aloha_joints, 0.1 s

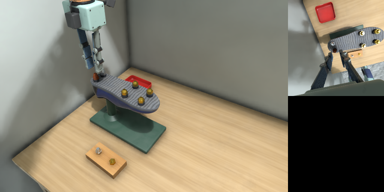R joints -26 50 15 49 -11 82 23, 579 340 242, -1 0 -100, 23 -97 0, 28. Torso joints 357. Base. Camera 322 -182 580, 51 57 -64, 74 -67 -1
[-0.446, 0.875, 0.255, 0.854, -0.194, 1.438, 0.409, 0.21, 0.357, 0.000, 0.000, 0.000]

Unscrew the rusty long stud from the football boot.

[-0.450, 0.883, 0.254, 0.861, -0.194, 1.424, 0.413, 0.18, 0.357, 0.000, 0.000, 0.000]
